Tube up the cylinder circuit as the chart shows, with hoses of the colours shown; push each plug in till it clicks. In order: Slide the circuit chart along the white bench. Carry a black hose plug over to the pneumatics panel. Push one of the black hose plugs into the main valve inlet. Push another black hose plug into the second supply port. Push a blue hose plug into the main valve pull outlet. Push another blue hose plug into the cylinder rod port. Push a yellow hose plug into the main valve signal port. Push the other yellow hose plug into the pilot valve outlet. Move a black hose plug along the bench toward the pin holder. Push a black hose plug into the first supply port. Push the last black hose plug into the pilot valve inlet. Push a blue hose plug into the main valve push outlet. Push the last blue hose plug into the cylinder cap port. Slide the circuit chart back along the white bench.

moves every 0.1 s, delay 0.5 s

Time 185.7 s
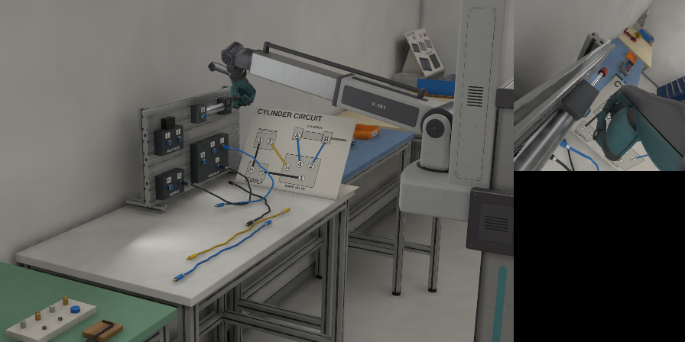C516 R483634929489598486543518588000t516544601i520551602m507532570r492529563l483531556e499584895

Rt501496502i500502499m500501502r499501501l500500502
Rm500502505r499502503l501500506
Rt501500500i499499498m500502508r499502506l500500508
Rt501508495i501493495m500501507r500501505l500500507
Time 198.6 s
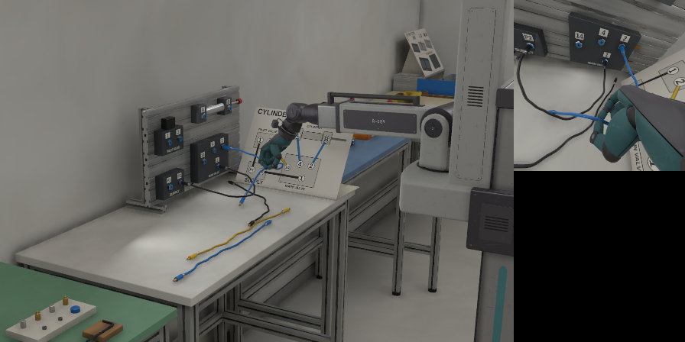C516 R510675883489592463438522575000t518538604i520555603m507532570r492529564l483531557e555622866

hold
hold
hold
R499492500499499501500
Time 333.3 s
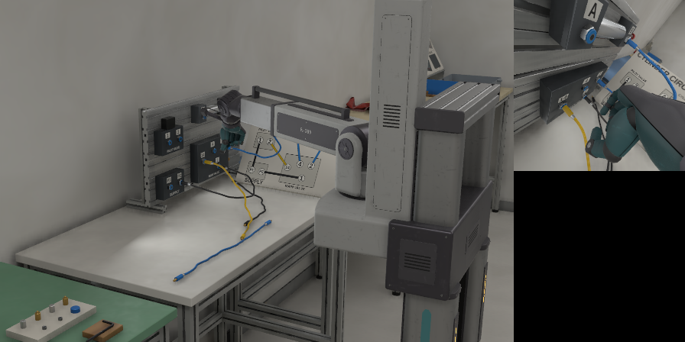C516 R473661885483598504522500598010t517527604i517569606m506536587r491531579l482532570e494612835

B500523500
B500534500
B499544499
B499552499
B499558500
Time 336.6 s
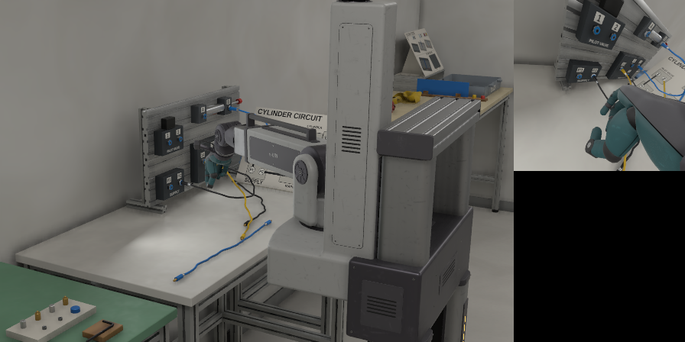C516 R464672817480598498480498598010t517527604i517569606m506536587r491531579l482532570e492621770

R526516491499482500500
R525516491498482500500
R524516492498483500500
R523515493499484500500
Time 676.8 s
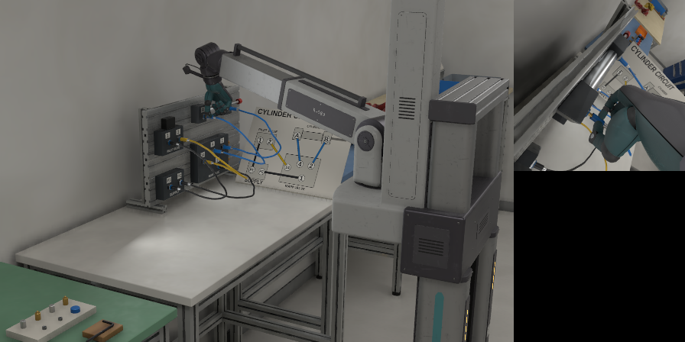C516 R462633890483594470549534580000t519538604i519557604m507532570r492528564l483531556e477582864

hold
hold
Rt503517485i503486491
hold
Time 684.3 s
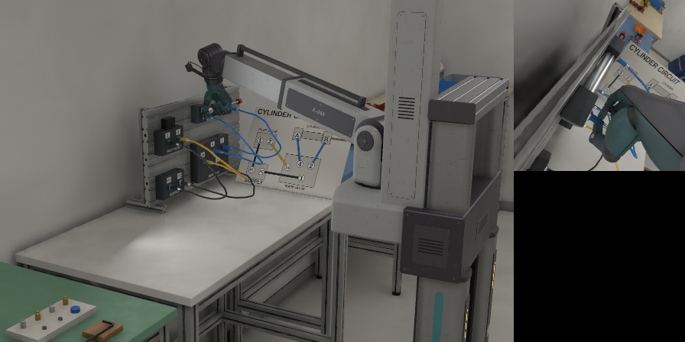C516 R460633891474593476551535579000t519537605i520556604m507532570r492529563l483531556e479582862

Rt500499500r500500501l501500500
Rt500499500i500502501r499500500
Rt500498500r499500500
Rt499494501i499506502m500500501l500500501
Rt499492500i499509502m500501508r500501505l500499505
Rt499492500i498509501m500502509r500501506l500500507
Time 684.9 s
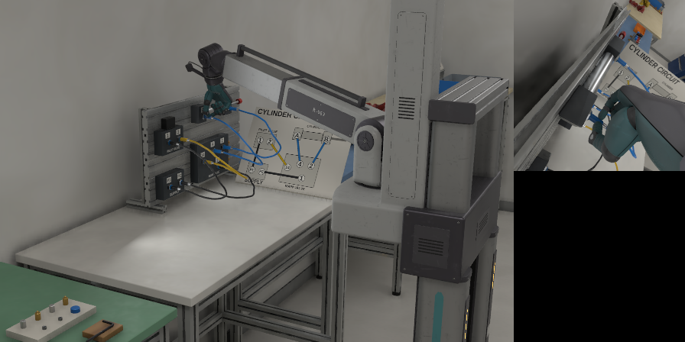C516 R460633891474593476551535579000t519536605i519557603m507532570r493529563l483531555e479582862

Ri499506500m499503510r499502511l500500508
Rt499499499m499503509l500502509
Rm500501503r499502507
Rm500501503r500501503l500501505
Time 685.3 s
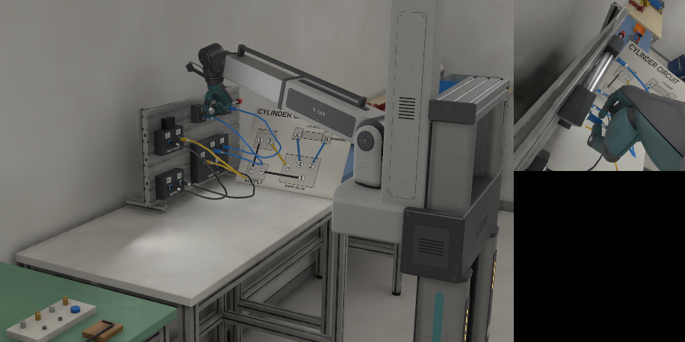C516 R461633891474593476551535579000t518532605i519561605m507532571r492529564l483531556e480582862

Rm500501503r500501502
Rl500501502
Rl500501502
Rm500501502
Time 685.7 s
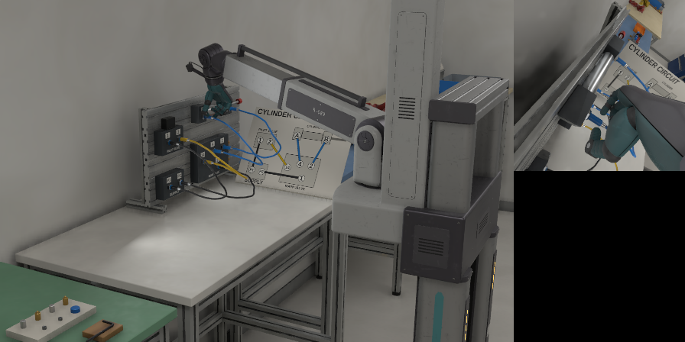C516 R461633891474593476551535579010t517527605i518569605m506535583r491530575l482531566e480582862

hold
Rm500500501
hold
hold
R505489502
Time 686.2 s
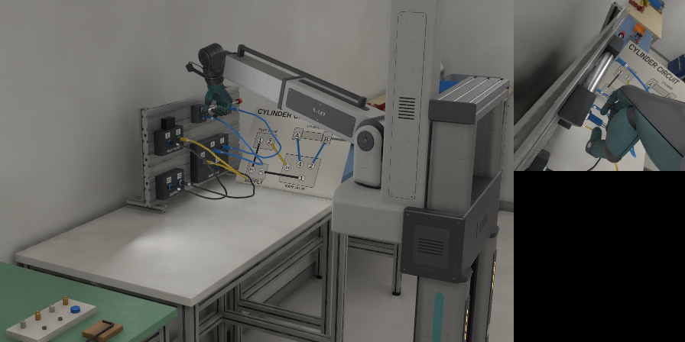C516 R461633891474593476551535579010t517527604i518569605m506536586r491532578l482532570e480582862

R512478502
R520475496
R525477490
R526480487
R523484487
R514491493
R504497498
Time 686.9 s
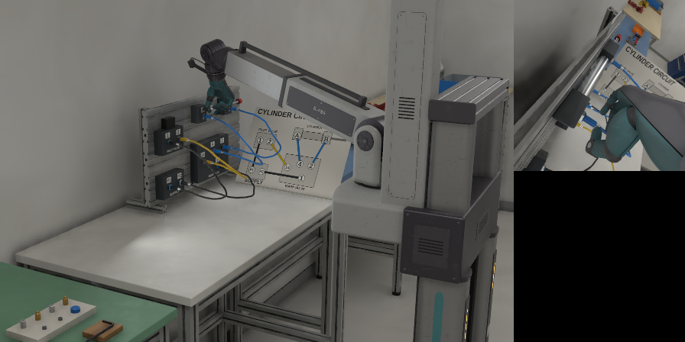C516 R463628892474593476551535579010t517527604i518569605m506536587r491532579l482532570e482578862

hold
hold
hold
Rt501497503i499504505m500502503r500500501
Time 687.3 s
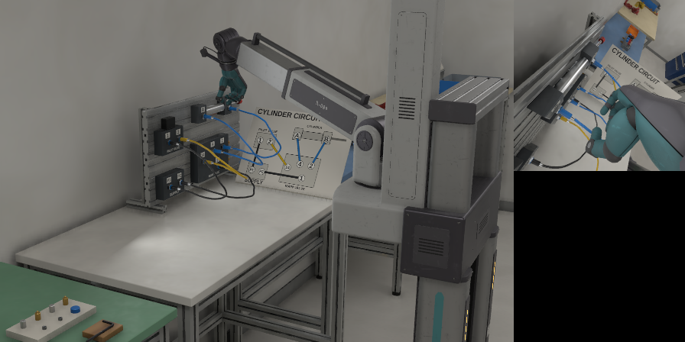C516 R474619886473593476551535579010t517527604i518569605m506536587r491532579l482532570e492571857

Rt502488512i498515513m499510518r499503514l500501505
Rt500476517i499526514m497537533r497518533l496513524
Rt498469514i502529508m498557532r496552541l492539534
Rt499475506i504520501m499556518r497566528l490560525
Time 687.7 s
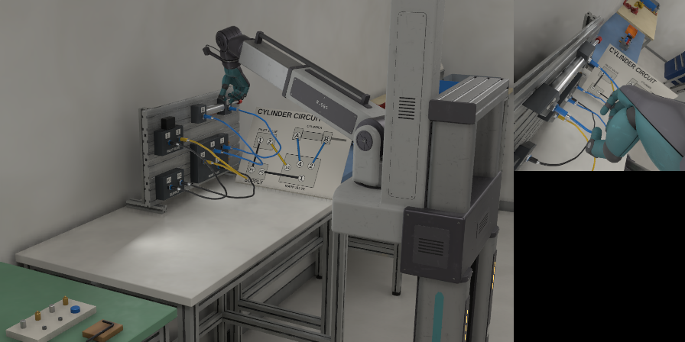C516 R475619886474593476551535579010t517527604i518569605m506536587r491532579l482532570e493570856

Rt500485501i504509499r499553510l493553508
Rt500493500i503503500m500517499r501525498l497534494
Rt499497500r500511497l500514494
R501500502t498503500i501499501m500498500r500504498l501498501
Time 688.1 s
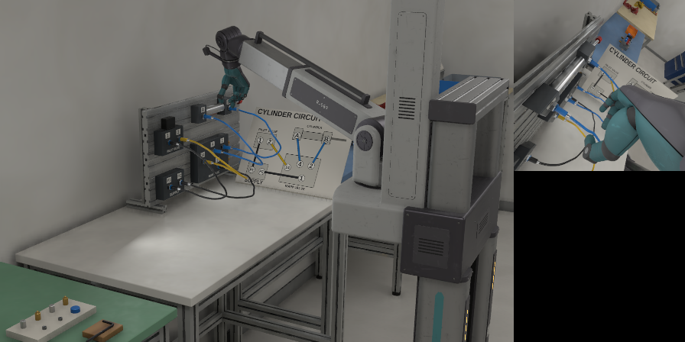C516 R475619886474593476551535579046t518511619i516588619m504556613r490540602l480537585e493570856

R511501510499500500500t498507500i500496501m500493500r500499499l501492504
R522501519t499510500i500493502m500490500r500493499l500491504
R530502526498499500500t499511500i500491503m500489500r500490499l500492503
R535504530497499500500t500511500m500489500r500490499l500492503
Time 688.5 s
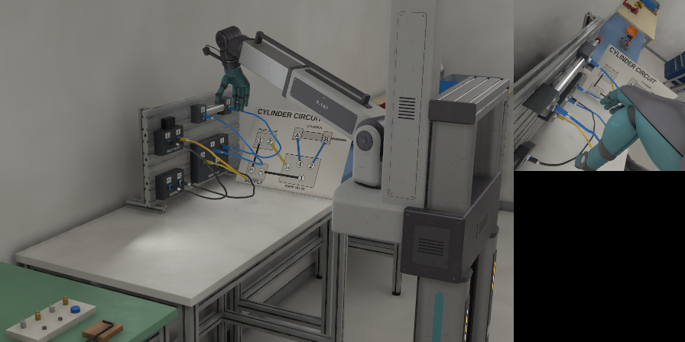C516 R475619886474593476551535579093t517491622i521603619m504603623r488600621l472597601e493570856

R537505532497499500500t500511500i500493502m500489500r500489500l500497501
R539505533498499500500t500510500i500493501m500489500r500489500l500497501
R540505534498499500500t500508500i500491501m500495500r500494500l500497501
R540504534498500500500t500504500i500495501m500499500r500495500
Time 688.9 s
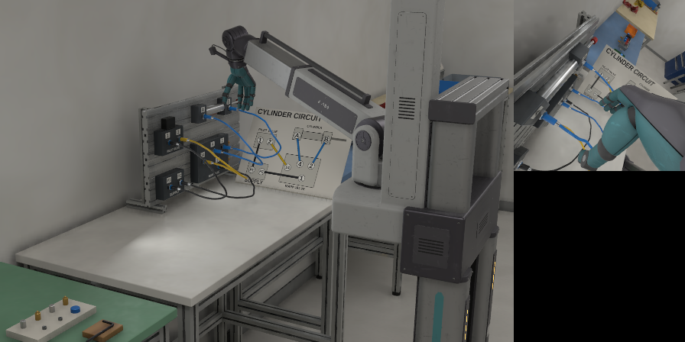C516 R482619891474593475551536579084t515498622i521598621m504596623r488599620l472591604e497570860

R539502534498500499500t500505499i500494500m500497499r500496500
R540501534498499499500t500494500i500500499m500498500r500498500
R539501534498499499500t500497500i500498500r500498500
R538501533498499500500t499500500i500498500
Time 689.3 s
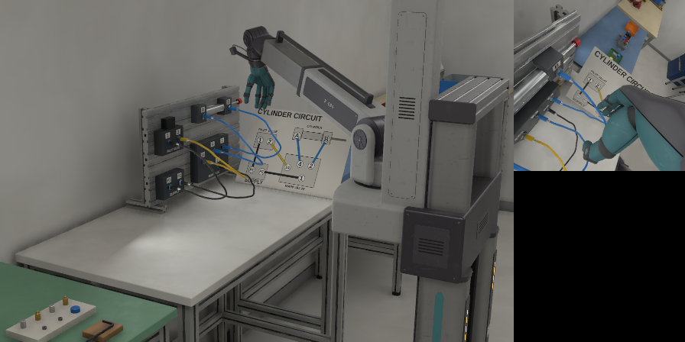C516 R499621905473592470549540578059t515511622i521588623m504583623r488585619l472585606e512571874

R536501531t501515498i500491500m500496499
R534503529499500499500t500501500i500499500m500500499
R530505526498499499500t500501500i500500499m500499500
R527506523t499495501i500502500m500502501
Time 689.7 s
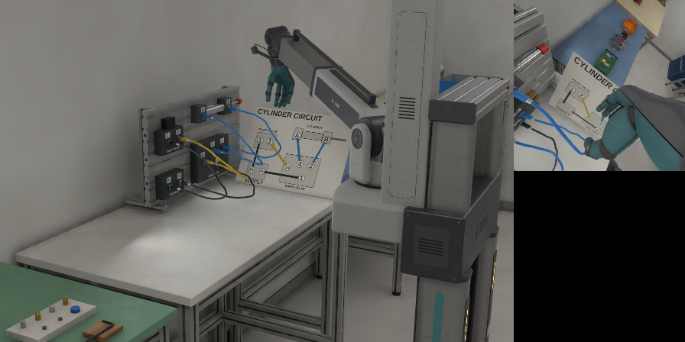C516 R517622920474590466548543577054t515513622i521583623m504580623r488581619l472582606e527572890

R523506519499500500500
R519507516499500500500t500499500m500501500
R515508513
R511508509499500499500
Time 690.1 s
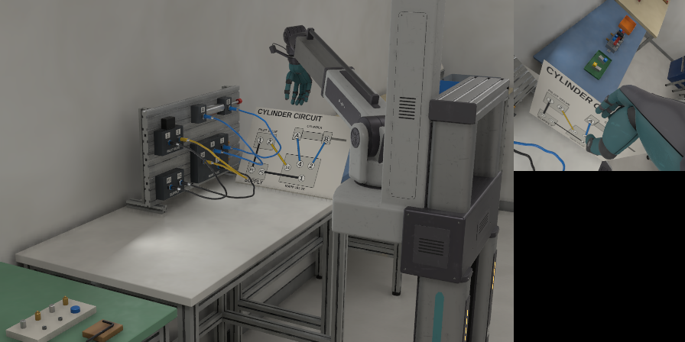C516 R533623934474589463547545576045t516518622i521579623m504579622r488581619l472582606e540572904

R506505505
R501501501500500500500
hold
hold
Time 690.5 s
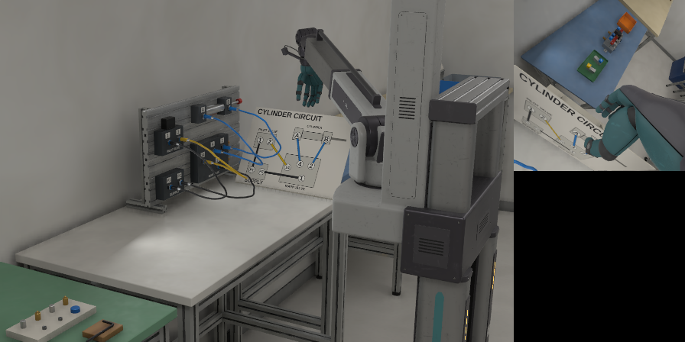C516 R543626942474588461546547575050t515515622i521580623m504580623r488581619l472582606e550574914

hold
hold
hold
R498499499
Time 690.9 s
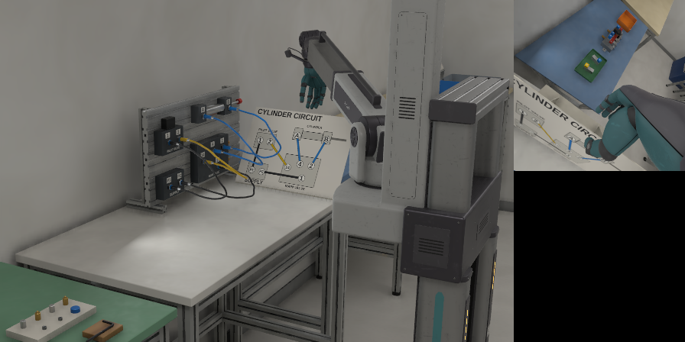C516 R546628944475588460546548575050t515515622i521580623m504580623r488581619l472582606e553576917

hold
hold
hold
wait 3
R496510496
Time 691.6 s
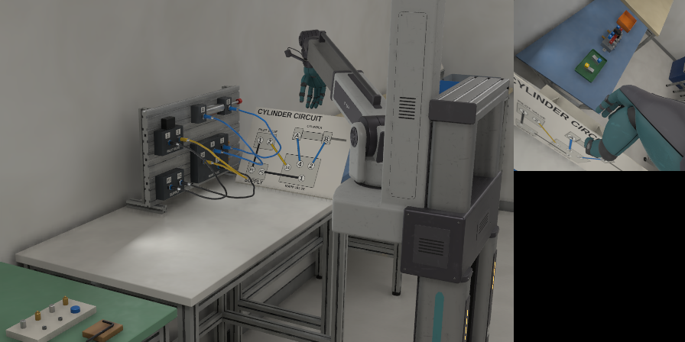C516 R545627943475588460547547575050t515515622i521580623m504580623r488581619l472582606e553576917

R493520492500499499500
R491523491
R492522491501500500500
R493519491
R494517492
R495515494
R495512495
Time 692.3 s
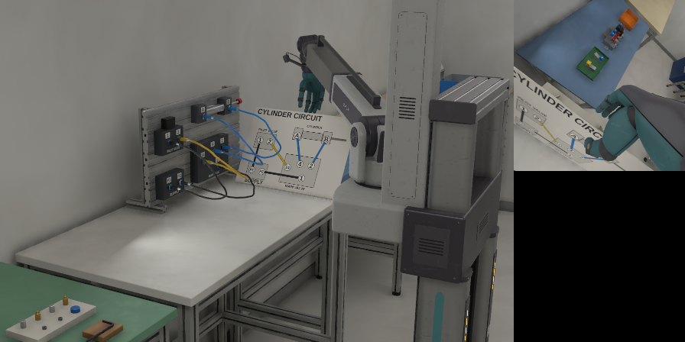C516 R544633941476588460546547575050t515515622i521580623m504580623r488581619l472582606e551579915

R497506497
hold
R499500500
hold
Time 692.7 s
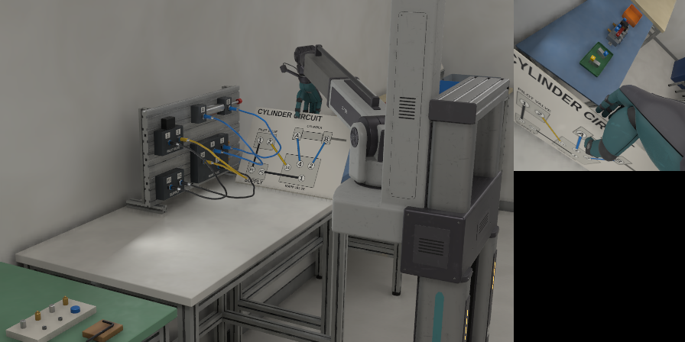C516 R541642938475588461546547575050t515515622i521580623m504580623r488581619l472582606e549587911

Rt500502500i500498500m500499500r500498500l500498500
Rt500505500i500495500m500495500r500495500l500495501
Rl500496501
Ri500495500m500495500r500495500l500499500
Ri500495500m500495500r500495500l500497500
Rt500501500i500495500m500495500r500495500l500495501
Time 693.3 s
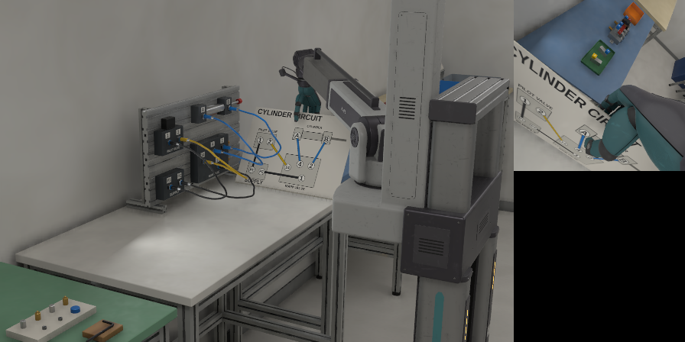C516 R540644937475588461546547575050t515515622i521580623m504580623r488581619l472582606e548590909

Rt500504500i500495500m500495500r500495500
Rt500504500i500495500m500495500r500495500l500494500
Rt500505500i500495500m500495500r500495500l501495500
Rt500505500i500495500m500495500r500495500
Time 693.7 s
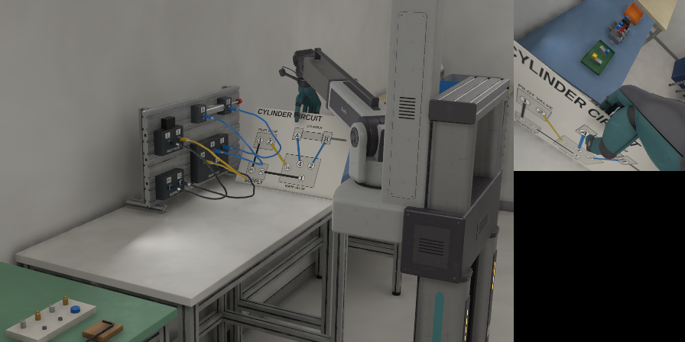C516 R540644937475588461546547575040t515520622i521574623m504575623r488575619l472578607e548590909

Rt500505500i500495500m500495500r500495500l500495500
Rt500505500i500494499m500495500r500495500l500495500
Rt500505500i500495499m500495500r500495500l500495500
Rt500505500i500496499m500495500r500495500l500495500
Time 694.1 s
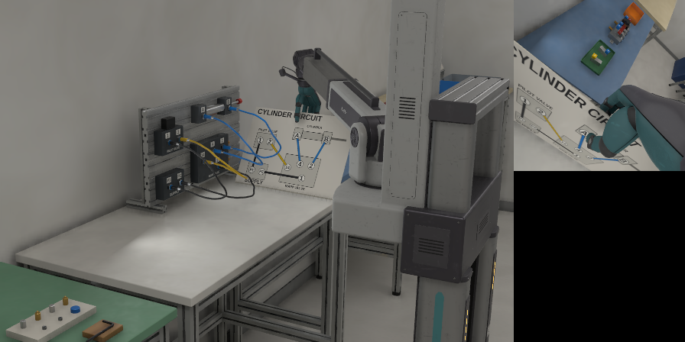C516 R540644937475588461546547575030t515523622i521568623m504568623r488569619l472571608e548590909

Rt500505500i500499500m500495500r500495500l500495500
Rt500505500m500495500r500495500l500495500
Rt500505500m500495500r500495500l500495500
Rt500505500i500498500m500495500r500495500l500495499
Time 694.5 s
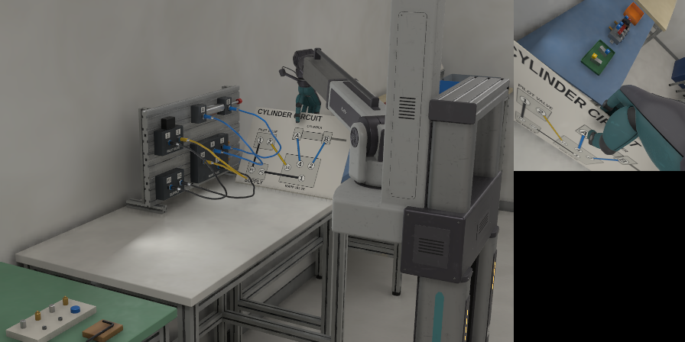C516 R540644937475588461546547575018t515528622i521561622m504562623r488563619l472566608e548590909

Rt499505500i500496499m500496500r500496500l500495499
R499500499t499505500i500496499m500500499
Rt500505500i500496499m500501500r500499500l500499500
Rt500500499
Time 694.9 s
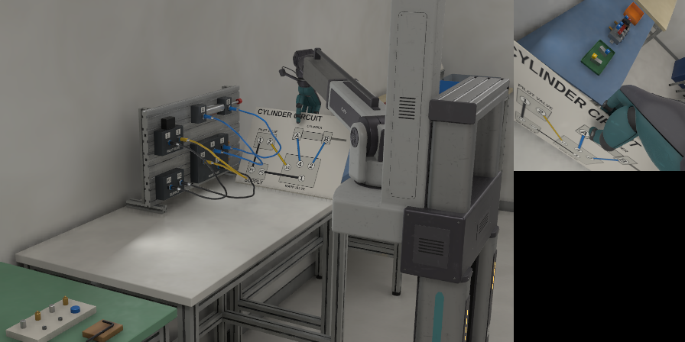C516 R540644937475588461546547575008t516534622i521559622m504556623r488556619l472560608e548590909

Ri500498499
Rt501509497m500498499r500498499l500498500
Rt503523490i499492497m500494497r500496498l500497499
R499498500t505534481i499485494m501490495r501494498
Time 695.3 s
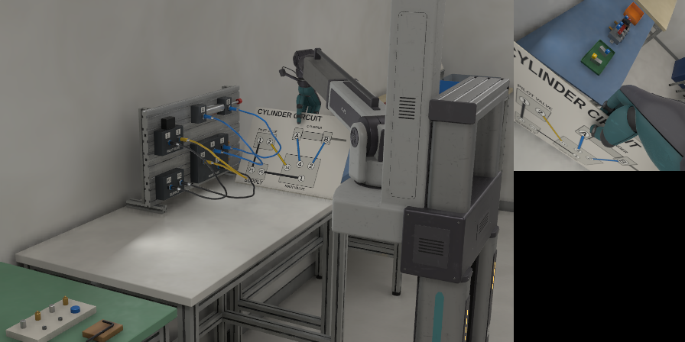C516 R540644937475588461546547575001t515539623i521556621m504554623r488553620l472554607e548590909

R500492500t505535479i499483493m501489495r501494497l501498499
R502485499m501489494r501493497
R505478496t504532480i498481492l501506501
R509474494500499499500r501496498
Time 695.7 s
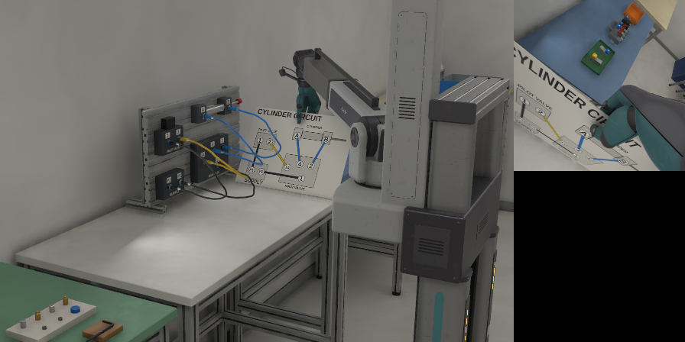C516 R540644936475588461546547575000t515540622i521554621m504554623r487553620l472554607e548590909

R518479489499497499500i499480491l500506501
R528486484499495500500
R535493480500495500500
R536497479500494500500t504533479i499481492r500498499l500502500
